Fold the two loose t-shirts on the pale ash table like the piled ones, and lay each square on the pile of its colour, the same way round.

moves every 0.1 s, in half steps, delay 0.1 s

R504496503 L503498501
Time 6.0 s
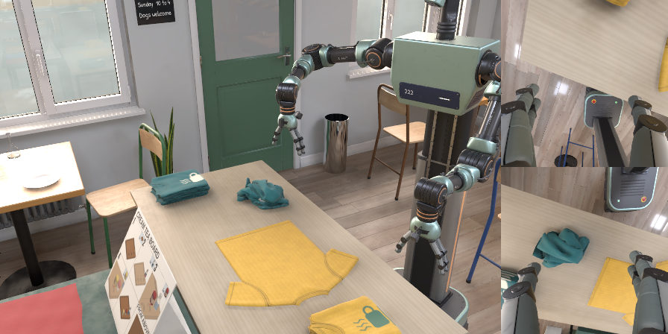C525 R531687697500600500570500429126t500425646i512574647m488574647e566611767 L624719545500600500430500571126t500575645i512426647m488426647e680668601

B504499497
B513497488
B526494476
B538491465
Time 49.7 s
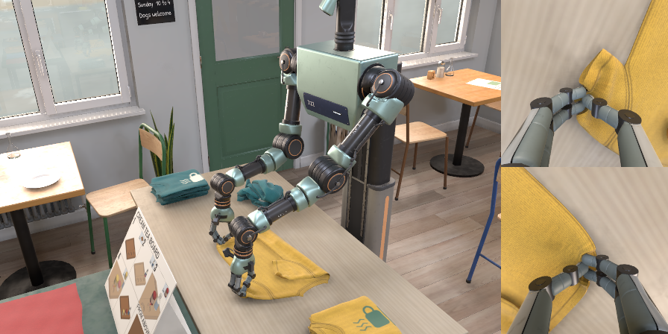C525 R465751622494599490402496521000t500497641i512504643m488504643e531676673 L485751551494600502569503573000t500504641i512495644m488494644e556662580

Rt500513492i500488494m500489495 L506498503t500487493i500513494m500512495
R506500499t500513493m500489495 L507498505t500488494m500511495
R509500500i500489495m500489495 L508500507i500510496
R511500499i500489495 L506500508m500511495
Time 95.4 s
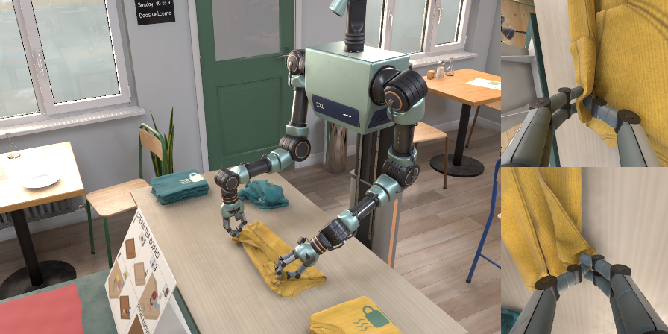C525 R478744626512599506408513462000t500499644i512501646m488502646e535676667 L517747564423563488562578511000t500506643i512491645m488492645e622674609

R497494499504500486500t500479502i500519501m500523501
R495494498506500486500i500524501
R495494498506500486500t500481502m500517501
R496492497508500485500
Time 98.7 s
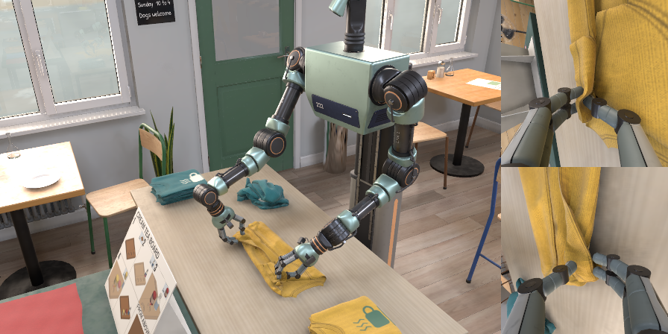C525 R479746622544588520424548456022t500481645i512520647m488519647e513665655 L517747564423563488562578511000t500506643i512491645m488492645e622674609

R504494500t500505500i500495500m500494500
R504494500t500504500i500495500m500495500
R504494500t500505500i500495500m500494500
R503494501t500504500i500495500
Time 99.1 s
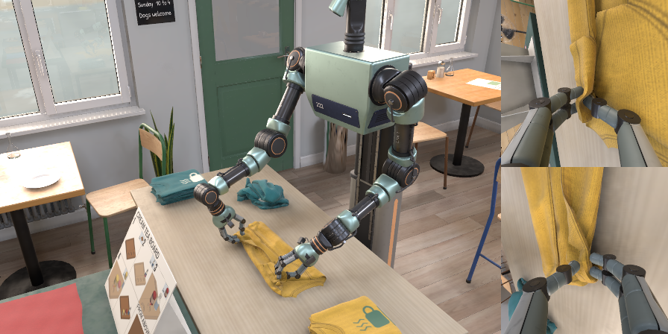C525 R480745622544588520424548456011t500486645i512514647m488513647e514666656 L517747564423563488562578511000t500506643i512491645m488492645e622674609

Rt500507498i500495498m500494498
R504494503t500515493i500488495m500487495
Rt500522487i500482491m500482491
Rt500519489i500484493m500484492
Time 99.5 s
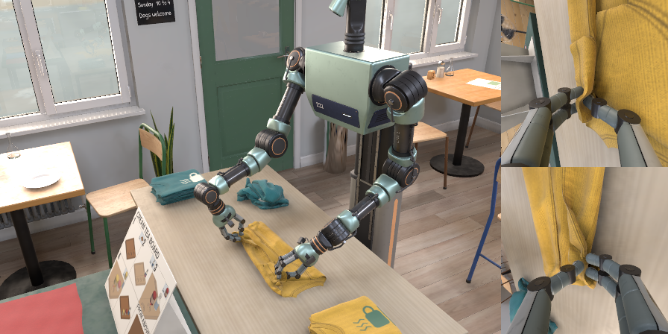C525 R480744622544588520424548456000t500494643i512507645m488506645e514666656 L517747564423563488562578511000t500506643i512491645m488492645e622674609

R500500500
Rm500486493
R500498500
hold
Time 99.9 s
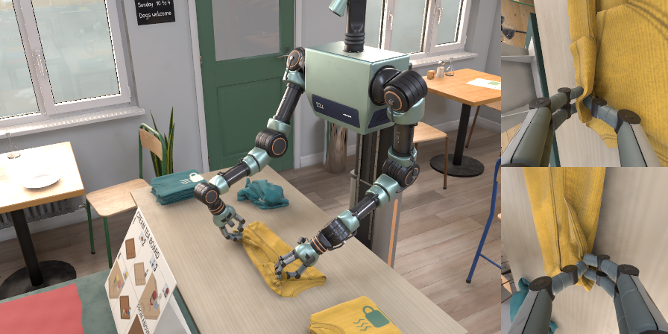C525 R480744622544588520424548456000t500495643i512507645m488505645e514666656 L517747564423563488562578511000t500506643i512491645m488492645e622674609

hold
R503498501
R503498501499500503500
R501494502497500506500
R502490504496500509500
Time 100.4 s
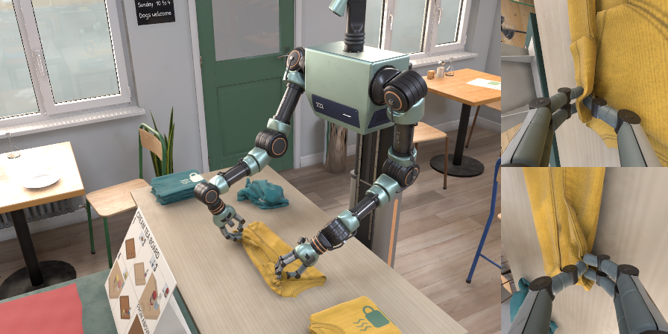C525 R480744622543588520424547455000t500495643i512507645m488505645e516667657 L517747564423563488562578511000t500506643i512491645m488492645e622674609

R503490505493500513500
R503488505492500515500
R503486505493500517500
R501486506491500518500
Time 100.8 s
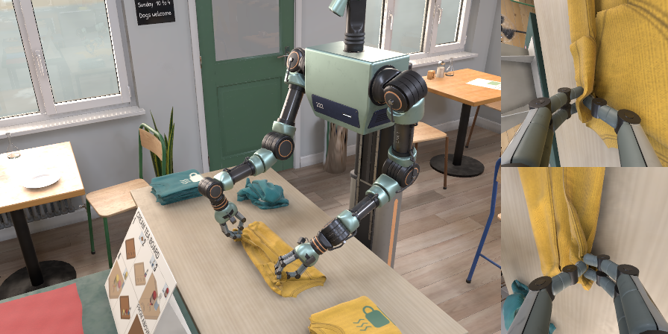C525 R480742623534593515420537453000t500495643i512507645m488505645e524671660 L517747564423563488562578511000t500506643i512491645m488492645e622674609

R501486506491500518500
R501486506491500521500
R501486506491500521500
R501486506492500520500
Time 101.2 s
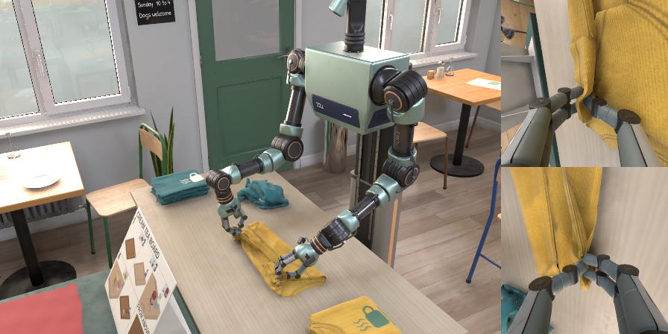C525 R479739624521597509416523452000t500495643i512507645m488505645e533675665 L517747564423563488562578511000t500506643i512491645m488492645e622674609

R501486506491500518500
R501488506491500518500
R501490506492500515500
R502490504494500514500
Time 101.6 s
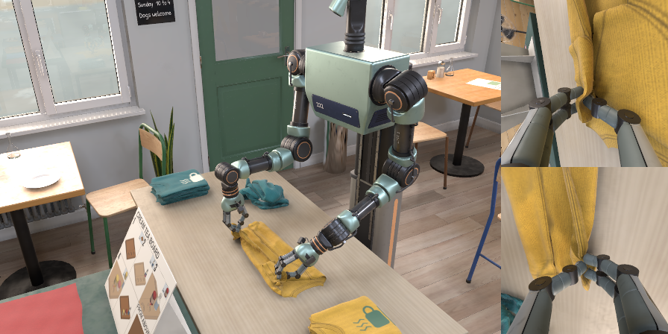C525 R479737625508600503413508451000t500495643i512507645m488505645e541677668 L517747564423563488562578511000t500506643i512491645m488492645e622674609

R502490504495500512500
R502492504496500509500
hold
hold
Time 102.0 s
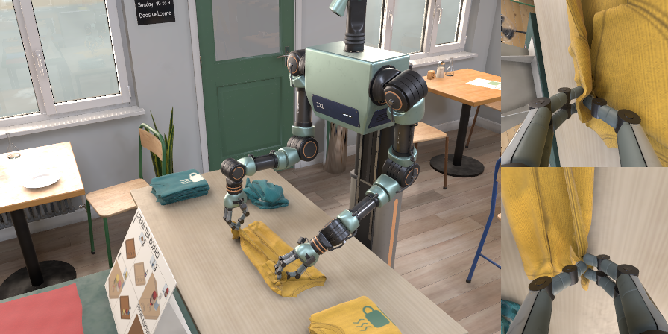C525 R479736625500600500413500451000t500495643i512506645m488505645e545677669 L517747564423563488562578511000t500506643i512491645m488492645e622674609

hold
hold
R505500504492500502500
R511502508483500507500
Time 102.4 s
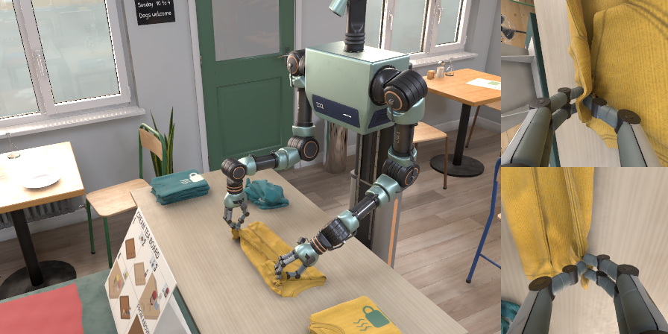C525 R479736625500600500413500451000t500495643i512506645m488505645e546677670 L517747564423563488562578511000t500506643i512491645m488492645e622674609

R516504514479500511500
R517504516481502515500
R516506514483502518500
R517508511482502521500
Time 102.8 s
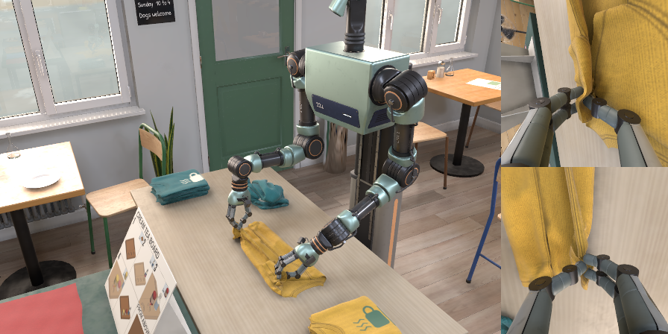C525 R481737628491599486413486452000t500495643i512506645m488505645e555678679 L517747564423563488562578511000t500506643i512491645m488492645e622674609

R520508512480502522500
R521510514480502522500
R518512513483502523500
R517514511484502522500
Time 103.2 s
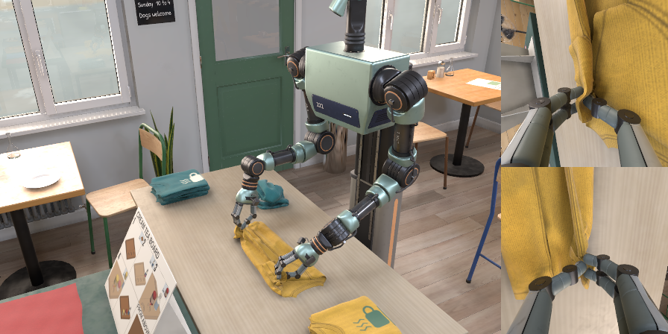C525 R485739630476593473416466456000t500495643i512506645m488505645e567676688 L517747564423563488562578511000t500506643i512491645m488492645e622674609

R516514509486504521500
R514516509488504520500
R513518507489502517500
R513518507489502517500
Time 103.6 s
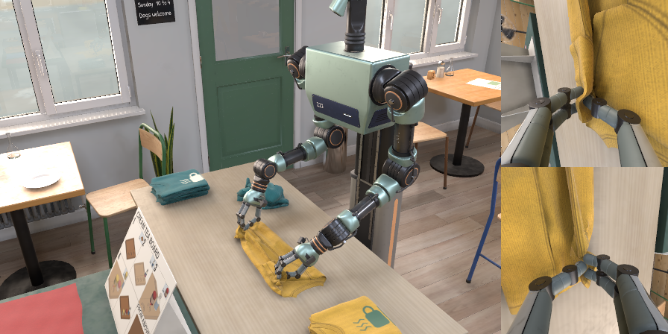C525 R487742631462586466422451462000t500495643i512506645m488505645e575673692 L517747564423563488562578511000t500506643i512491645m488492645e622674609

R510518506491502516500
R509516504490502515500
R506514503490500512500
R507512505494500510500t500517490
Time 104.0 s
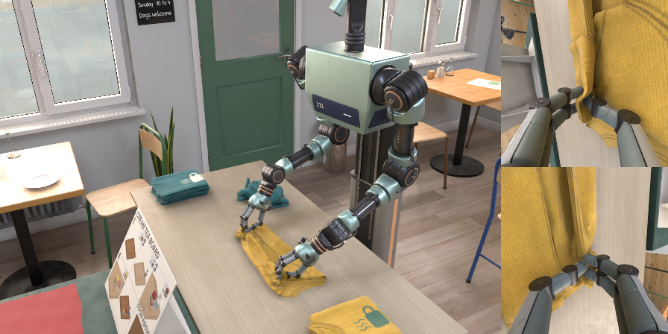C525 R489745632454580461426441467000t500495643i512506645m488505645e579671694 L517747564423563488562578511000t500506643i512491645m488492645e622674609

Rt500510494i500492496m500493496
R505498502t500496500i500504500m500505500
R503492501t500487503i500512502m500513502
R505494502t500485503i500513502m500514502
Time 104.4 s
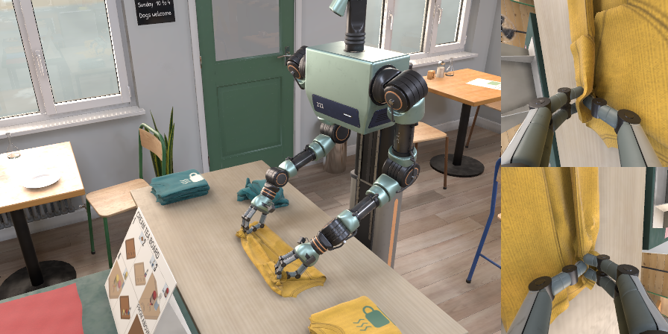C525 R490746633451577459429437468000t500493643i512508644m488507644e580670695 L517747564423563488562578511000t500506643i512491645m488492645e622674609

R504494503m500511502
R504494503m500505501
R504494503t500499500i500501500
R505494502t500499500i500501500
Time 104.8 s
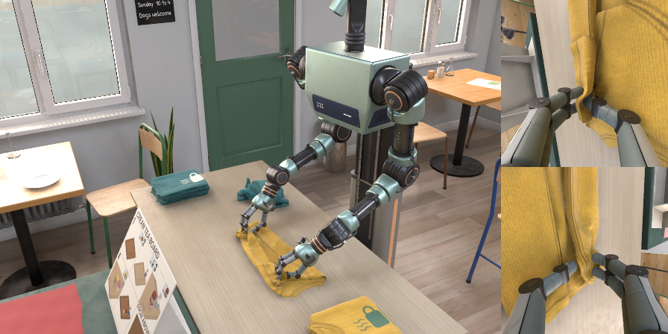C525 R490745633451577459429437468022t500480646i512519646m488519647e581670696 L517747564423563488562578511000t500506643i512491645m488492645e622674609

R509494504
R514494509501500497500t500499500i500501500m500501500
R517494511503500494500
R518492513505500493500t500498500i500502500m500502500
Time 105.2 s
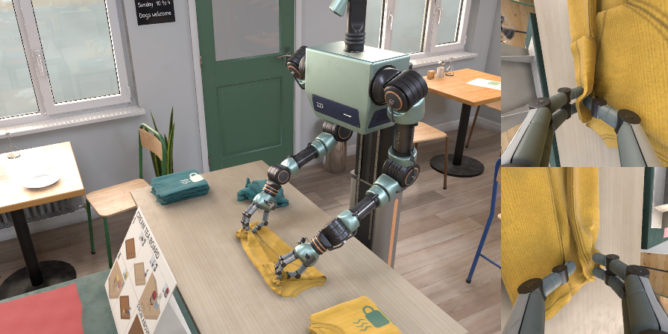C525 R492744634452577459428438468024t500479645i512520647m488520647e583668696 L517747564423563488562578511000t500506643i512491645m488492645e622674609

R517488511505500493500
R515488512505500493500t500498500i500502500m500502500
R508490507505500493500
hold
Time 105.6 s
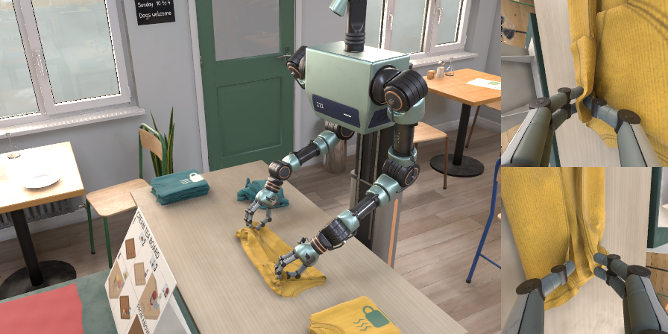C525 R496743637456581462425443466027t500477646i512522647m488521647e585667697 L517747564423563488562578511000t500506643i512491645m488492645e622674609

R500498500
hold
hold
R497494499501500497500
R493488499503500494500
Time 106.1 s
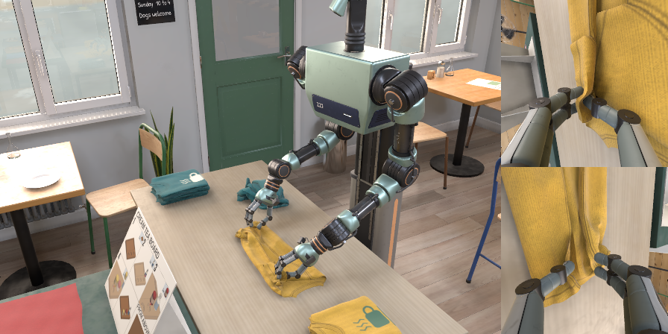C525 R496742637457582463424445465028t500477646i512522647m488522647e585668697 L517747564423563488562578511000t500506643i512491645m488492645e622674609

R490482498507500492500
R488480499508500489500
R487478500509500486500
R486478503511500483500t500499500i500501500m500501500
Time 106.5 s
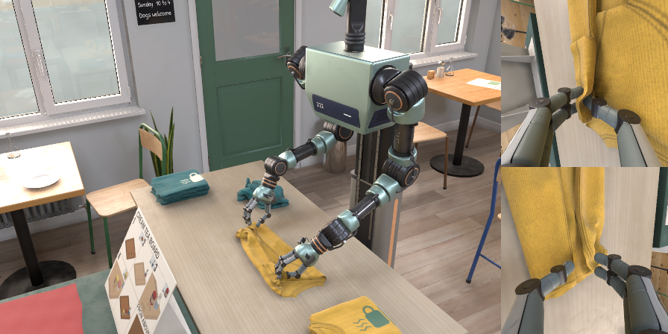C525 R494739637463587466421452463028t500477646i512522647m488522647e581670695 L517747564423563488562578511000t500506643i512491645m488492645e622674609

R488478507512500480500
R487478509512500480500t500498500i500502500m500502500
R487476509512500480500t500499500
R488478511513500482500t500499500
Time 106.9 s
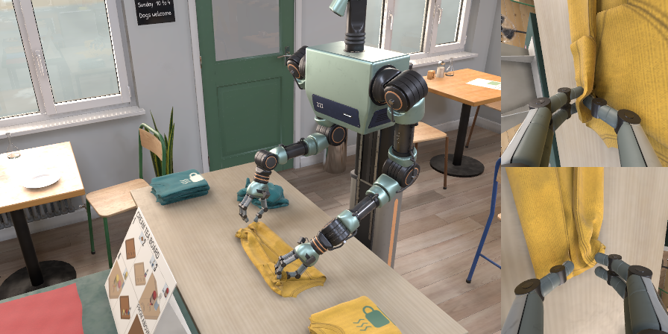C525 R491735638475593474415466459031t500475646i512523647m488523647e572674694 L517747564423563488562578511000t500506643i512491645m488492645e622674609

R489480510513500482500m500501500
R490482512511500483500t500499500i500501500m500501500
R492484511508500485500
R494488510507500487500
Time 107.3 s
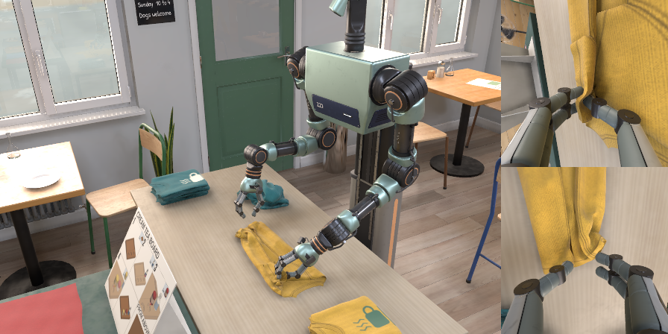C525 R489731641487598482412481457033t500475646i512524647m488524647e562676694 L517747564423563488562578511000t500506643i512491645m488492645e622674609

R496492505
hold
hold
R503498501
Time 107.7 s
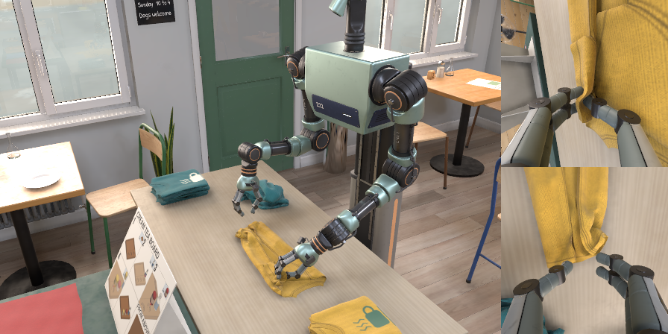C525 R488730641492598484411486457033t500474646i512525647m488525647e560677694 L517747564423563488562578511000t500506643i512491645m488492645e622674609

Lm500515493
L503496501t500490495i500509496m500509496
L505494502503500501500t500504500i500498499m500497500
L505494502t500514502i500490501m500489501
